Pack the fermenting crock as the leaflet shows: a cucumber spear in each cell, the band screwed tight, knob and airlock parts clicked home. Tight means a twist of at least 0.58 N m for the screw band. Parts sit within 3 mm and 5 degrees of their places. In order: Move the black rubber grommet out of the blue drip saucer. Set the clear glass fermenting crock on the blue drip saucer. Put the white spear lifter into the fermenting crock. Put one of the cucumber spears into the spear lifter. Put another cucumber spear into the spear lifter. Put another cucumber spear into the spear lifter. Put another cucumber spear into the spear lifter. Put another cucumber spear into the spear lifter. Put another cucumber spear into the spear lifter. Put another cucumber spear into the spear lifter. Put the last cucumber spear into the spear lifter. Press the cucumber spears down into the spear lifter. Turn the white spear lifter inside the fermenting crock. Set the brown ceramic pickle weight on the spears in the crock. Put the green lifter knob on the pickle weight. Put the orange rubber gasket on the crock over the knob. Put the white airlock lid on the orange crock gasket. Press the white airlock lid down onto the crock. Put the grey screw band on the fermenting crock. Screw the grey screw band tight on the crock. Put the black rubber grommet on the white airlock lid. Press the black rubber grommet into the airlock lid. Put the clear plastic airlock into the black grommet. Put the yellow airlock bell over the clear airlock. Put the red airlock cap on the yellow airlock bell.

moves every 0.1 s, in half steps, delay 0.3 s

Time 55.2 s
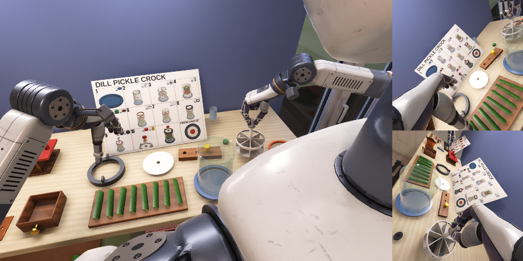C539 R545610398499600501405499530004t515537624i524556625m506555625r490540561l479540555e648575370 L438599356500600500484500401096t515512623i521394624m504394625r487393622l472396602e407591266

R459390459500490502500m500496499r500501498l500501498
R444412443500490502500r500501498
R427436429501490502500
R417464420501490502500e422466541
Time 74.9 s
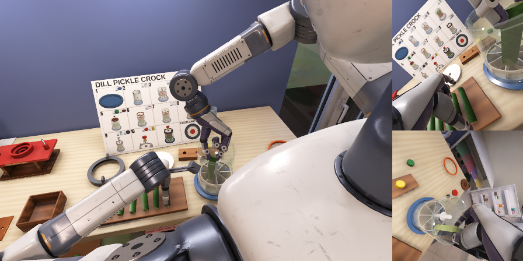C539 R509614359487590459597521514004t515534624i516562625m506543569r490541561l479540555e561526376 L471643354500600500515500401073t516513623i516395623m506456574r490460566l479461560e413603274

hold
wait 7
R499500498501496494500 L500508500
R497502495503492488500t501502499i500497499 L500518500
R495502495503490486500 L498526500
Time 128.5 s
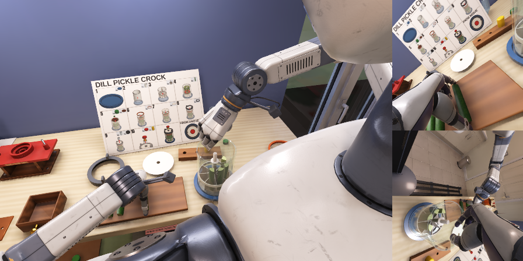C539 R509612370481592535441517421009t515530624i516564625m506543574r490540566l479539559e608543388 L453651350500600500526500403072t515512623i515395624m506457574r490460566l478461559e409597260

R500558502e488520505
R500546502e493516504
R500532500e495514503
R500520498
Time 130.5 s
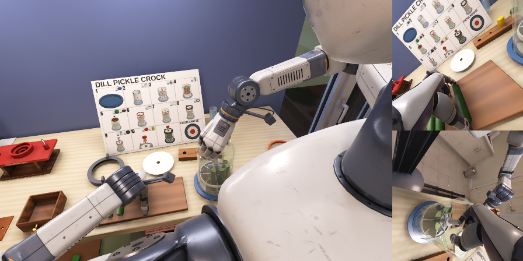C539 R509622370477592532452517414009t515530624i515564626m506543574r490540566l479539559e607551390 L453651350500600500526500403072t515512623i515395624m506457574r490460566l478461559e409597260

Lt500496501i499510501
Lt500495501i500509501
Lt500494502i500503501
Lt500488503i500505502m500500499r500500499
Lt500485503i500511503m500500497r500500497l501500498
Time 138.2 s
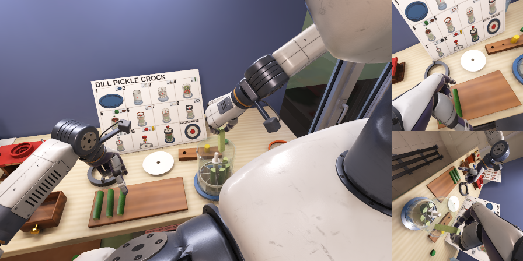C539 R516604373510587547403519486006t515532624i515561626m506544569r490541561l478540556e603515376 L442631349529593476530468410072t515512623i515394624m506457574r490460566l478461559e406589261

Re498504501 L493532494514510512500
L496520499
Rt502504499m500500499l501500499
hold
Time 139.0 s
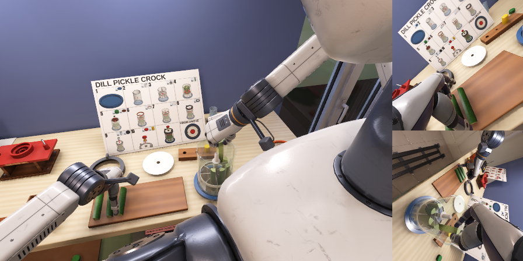C539 R516615372510587548403519485006t516532624i515561626m506544568r490541561l479540555e599522380 L436643347500600500512500401072t515512623i515394624m506457574r490460566l478461559e407584247

Rt499504499
hold
L500500500
hold
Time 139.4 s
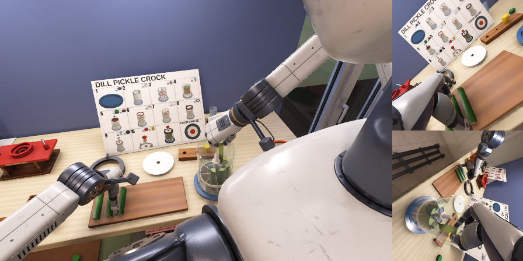C539 R516615372510587548403519485006t517532624i515561626m506544568r490541561l479540555e599522380 L436643347500600500513500401072t515512623i515394624m506457574r490460566l478461559e407584247

hold
R500502502497496503500 L500508500
R499502504497492503500t500503500i501496499 L500516498500498500500
R501506504t500502500i501497499m500500501l500500501 L500526498
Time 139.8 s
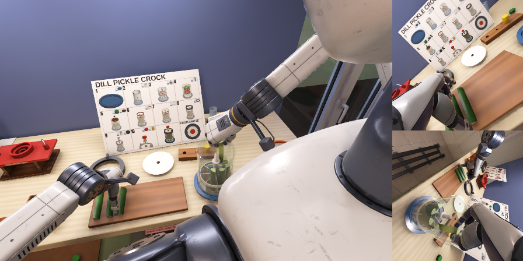C539 R516615372510587548403519485006t516532624i515561626m506544568r490541561l479540555e598523381 L436643347500600500513500401072t515512623i515394624m506457574r490460566l478461559e407584247

R501512502r500500501 L500528498
R500518500500500502500 L500528500
R498524500i500498499m500500501 L500522500
R498530500r500500501l500500501 L500514500
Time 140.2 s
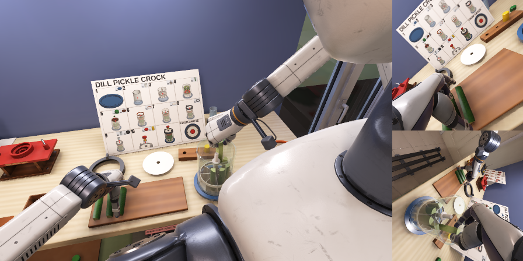C539 R516615373507588547403518482006t516531625i516560626m506544569r490541561l479540555e600524381 L436647347500600500514500401072t515512623i515394624m506457574r490460566l478461559e407585247

R498534500m500500501
R498536500
R498534500e486524513
R500530498m500500501
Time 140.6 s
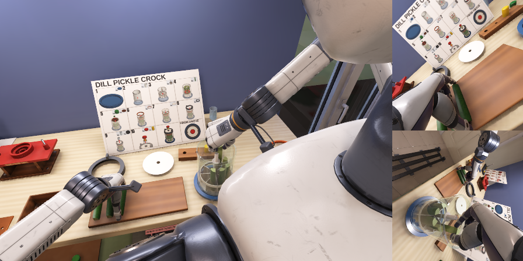C539 R515621373506588547403517482006t516531625i516561626m507544570r490541562l478540556e600528383 L436651347500600500514500401072t515512623i515394624m506457574r490460566l478461559e407587247

R500524498
R500518500 L500500500
R500512500
hold
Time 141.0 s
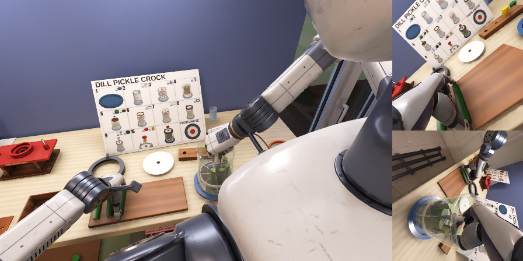C539 R515627372507588547403517482006t516531625i516561625m507544571r490541562l478540557e597533386 L436651347500600500514500401072t515512623i515394624m506457574r490460566l478461559e407587247

hold
hold
hold
hold
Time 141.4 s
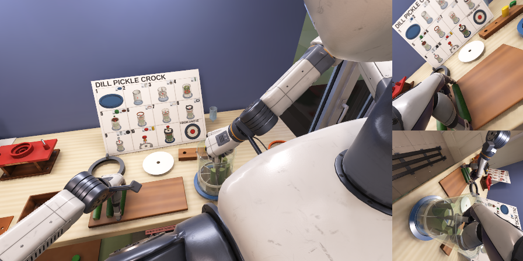C539 R515629373506588547403517482006t515531625i516561625m507544571r490541562l478540557e597536387 L436651347500600500514500401072t515512623i515394624m506457574r490460566l478461559e407587247

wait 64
R500500500
R500498500
R500498500501502496500
R500498498499502494500
R500500498
R500502498
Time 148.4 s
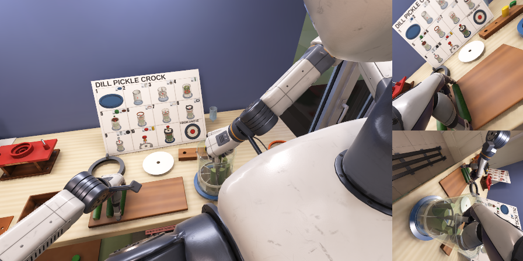C539 R515629372507588547403517482006t515531625i516561625m507544571r490541562l478540557e596535387 L436651347500600500514500401072t515512623i515394624m506457574r490460566l478461559e407587247

hold
hold
hold
hold
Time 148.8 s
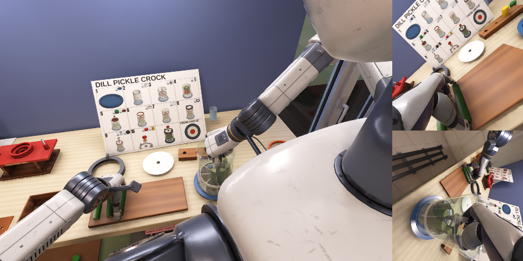C539 R515629372509588546403519483006t515531625i516561625m507544571r490541562l478540557e595534387 L436651347500600500514500401072t515512623i515394624m506457575r490460566l478461559e407587247

hold
hold
hold
hold
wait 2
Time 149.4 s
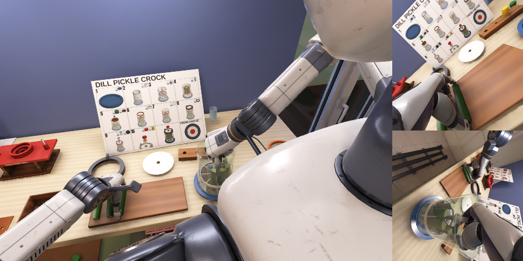C539 R515629372509588546403519483006t515531625i516561625m507544571r490541562l478540557e595534387 L436651347500600500514500401072t515512623i515394624m506457574r490460566l478461559e407587247

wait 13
Rt500502500i500499500 Lt500489502i500505502
Rt500501500
Rt500498500i500502500 Li500509501
Lt500496501i500508502
Lt500492502i500512503m500500497r500500498l501500499
Lt500485503i500515504r500500497l501500497
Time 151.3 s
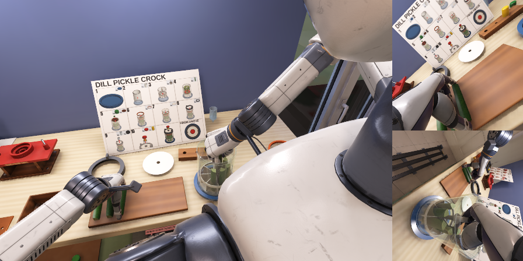C539 R515629372509588546403519483007t515531625i515562626m507544571r490541562l478540557e595534387 L436651347500600500514500401066t515507624i515395624m506457574r490460566l478461559e407587247

R500496500m500500501r500500501l500500501 L500496500m500500497
R500484500m500500502r500500502 L500484500i500514503m500500497r500500497
R498464500t500501500l500500502 L503468503495496495500m500500497r500500497l500500498
R498434500m500500502r500500502 L515452506483486484500
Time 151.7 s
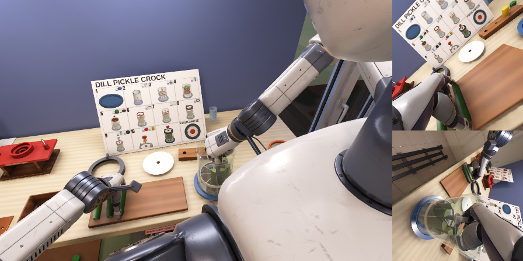C539 R515629372509588546403519483009t515529625i516563625m507544571r490541562l478540557e595534387 L436651347500600500514500401066t515508624i515398625m506457572r490460565l479461558e407587247

R491410494500494500500 L528442511470476472500m500500497r500500497l501499498
R468398478500474500500l501499501e505410448 L542436514458466461500m500500497r500500497l501499498
R444400461500452500500r500500501 L547432518452460453500
R425406453500438500500 L550432516448458450500t501485502m500500497r500499497l500500498
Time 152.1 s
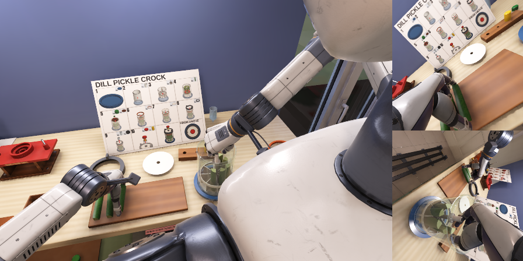C539 R515622372509588546403519483009t515530625i516563626m507544573r490541565l478540558e597529384 L437645347505600496517495402066t515507624i515398625m506457569r490460561l479461555e407587249

R420408449498434501500 L548432516446458450500e506512592
R418410449498432501500 L550434514446458450500
R424414450497434503500 L552436515446458450500m500499498r499499499l500499499
R429424454498438501500 L554438513447458448500
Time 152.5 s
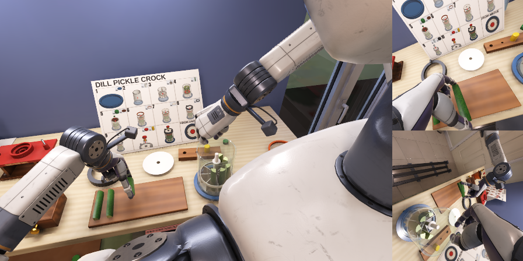C539 R506603366497588548412520457009t515530625i516563626m507544574r490541566l479539559e596513374 L447632349537589473534459415065t515507624i515398625m506456566r491460558l479460553e407592265

R436438460498446501500 L553438511447458448500
R448464467498460501500 L551438509448458450500r500498499l500499499
R466484479500476502500e465518508 L550440506450458451500
R486498490 L548444506453462456500
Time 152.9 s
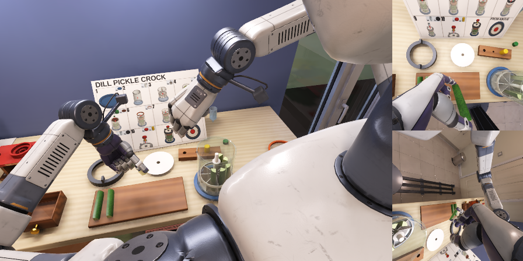C539 R490586356476588541438518424009t515530625i516563626m507544574r490541566l479539559e590519379 L459618351573557462533422447065t515507624i515398625m506456563r490459557l479459552e409594279

L544452505460468461500
R500500500 L532466504472476472500
L518480502482486481500
hold
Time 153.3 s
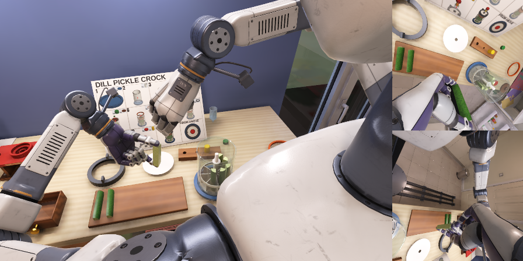C539 R482581351468588535454518413009t515530625i516563626m507544574r490541566l479539559e583524381 L470605353595517474513402484066t515507624i515398625m506455563r490457556l478458551e411596284

L500498500497498497500
hold
L502500499500500500500
Rt500499500i500502500
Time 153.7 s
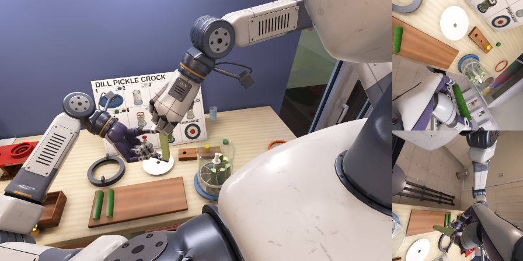C539 R482581351468588535454518413009t515530625i516563626m507544574r490541566l479539559e583524381 L474599354599500484500400500066t515507624i515398625m506455563r490457556l478458551e412598284

R500504500t500497500i499503500 L500500500
R496508501
R493516504498498500500
R490522508i500501500
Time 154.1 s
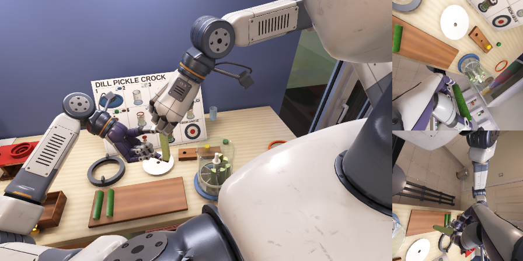C539 R482581351468588535454517413009t515530625i516563625m507544574r490541566l479539559e583524381 L474599354599500484500400500066t515507624i515398625m506455563r490457556l478458551e412598283

R487524509
R487522509
R490516508
R492514506
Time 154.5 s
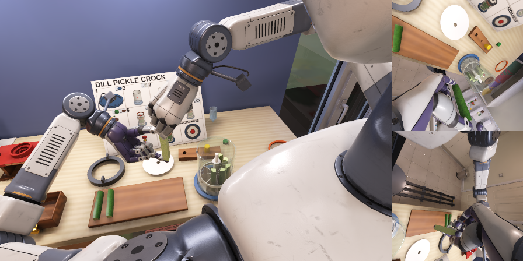C539 R481583351468589534455517412013t515527625i515566626m507544574r490541566l479539559e581526382 L474599354599500484500400500066t515507624i515398625m506455563r490457556l478458551e412598284

R495508505
hold
hold
Lt499486502
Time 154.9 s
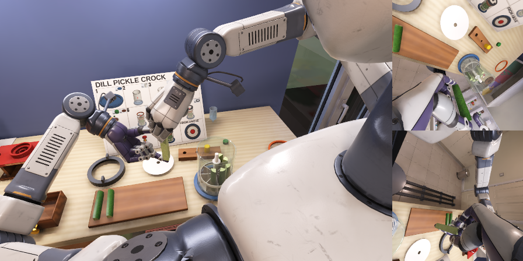C539 R478587353468589534455517412013t515527625i515566626m507544574r490541566l479539559e579528383 L474599354599500484500400500066t515507624i515398625m506455563r490457556l478458551e412598284

hold
Rt500506500i500495500
hold
Rt500506500i500494500
Rt500502499i500497499
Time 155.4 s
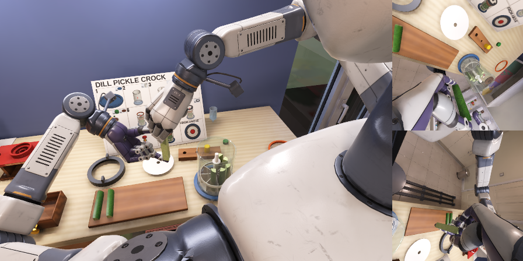C539 R478587353468589534455517412013t515527625i515566626m507544574r490541566l479539559e579528383 L474599354599500484500400500065t515507624i515398625m506455563r490457556l478458551e412598284

Rt500504498i501496498m500499498r500500498l500500498
Rt500506498i501494498m500500497r500500497
Rl500500497
Ri501494499m500500497r500500497
Rm500500497l500501498
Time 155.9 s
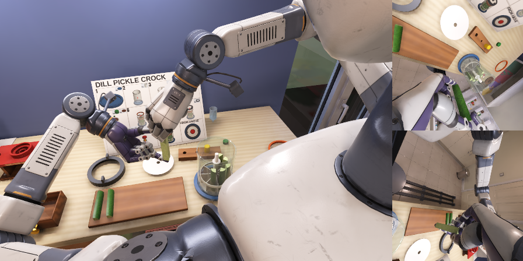C539 R478587353468588534455517412006t515533624i515562625m507544573r490540565l479539558e579528383 L474599354599500484500400500066t515507624i515398625m506455563r490457556l478458551e412598284

Rr500501498 Lt500487502i500512503
Lt500494501i500505501
L498502500t500501500i500499500
Lt500503500i500498500
L496502501t500504499i500496499
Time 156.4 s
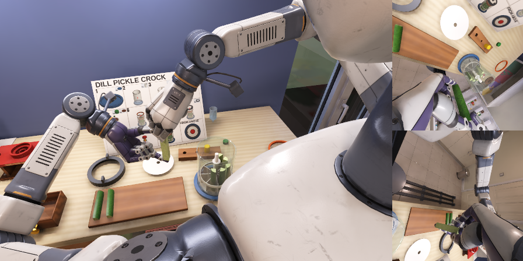C539 R478587353468589534455517412005t515533624i516562626m507544569r490541561l479540555e579528383 L474599354599500484500400500066t515507624i515397625m506455563r490457556l478458551e412598284

L487502503t500505499m500501504r500501502l500501501
L476502504t500503499i500498499m500501506r500502506l501502505
R508500500 L452506505507504506500t500501500m500500507r500501505l500502504
R523498499e523492499 L424514508515510514500i500501500m500500506r500501503l501502504
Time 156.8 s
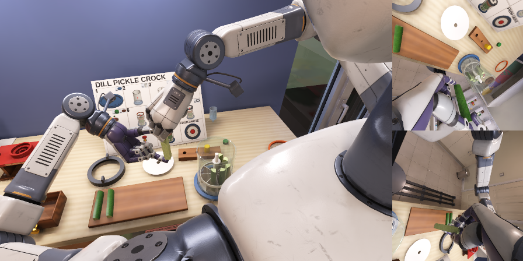C539 R478587353468589534455517412005t515533624i516562626m507544569r490541561l479540555e579528383 L474599354599500484500400500071t515511623i515394624m506455563r490457556l478458551e412598283

R548490516500504500500e553492501 L417530504528522529500m500500505r500500502l500501504e488468499
R573480538500508500500e583496504 L429546495539532544500m500500504r500500502l501501504e483460492
R592470560500512500500e611502502 L443554488546540555500r500500502l500500503e482466479
R607466569500514500500e622508497 L450556486550540558500r500500502
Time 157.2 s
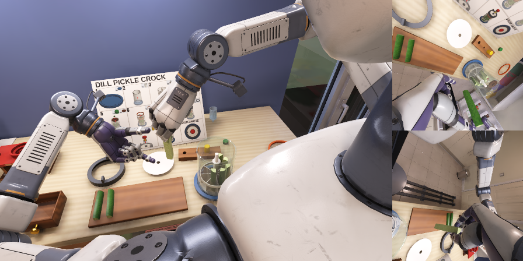C539 R481587353468588534455517413005t515533624i516562626m507544569r490541561l479540555e581528383 L462602355598507480506400493073t515513623i515394623m506456571r490459561l479461556e411596283

R603490568500514500500e617520494 L452556484552542556500r500500502
R592524562502514500500e605530493 L450558484552542556500
R562572542502512500500t501505499e566538500 L451560482552540556500r500500502
R530610522e526542511 L449560479552540556500r500501501e491494418
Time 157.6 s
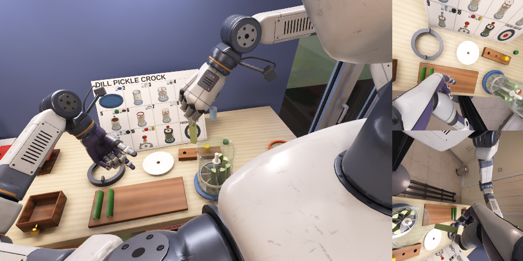C539 R500582365470588537447517417005t515533624i516562626m507544569r490541561l479540555e600528383 L450614353580549465533416458072t515512623i515394623m506456574r490459564l478461559e408590280

R507626504e494542517 L452562478552540556500r500501501
R500620500e483542519 L452564478550540556500
R499592498e482536516 L454560478549538553500
R500562498e485526511 L460554480544534548500
